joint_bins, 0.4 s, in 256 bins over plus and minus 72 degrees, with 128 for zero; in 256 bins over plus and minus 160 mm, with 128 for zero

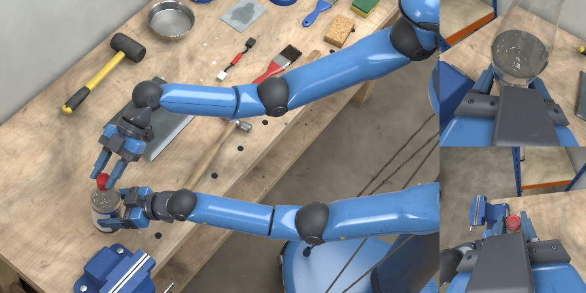R joints -5 54 54 38 -69 -47, 824 -29 1129, 52 61 -60, 77 -64 0, 33. L joints -18 42 45 0 -28 0, 819 -29 971, 82 -27 -51, -31 -95 0, 71. Torso joints 717. Camera 765 841 2655, -13 -52 -84, -99 12 8

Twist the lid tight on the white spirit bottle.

123 119 146 107 134 158 65 128 128 128 128 128 128 173 128
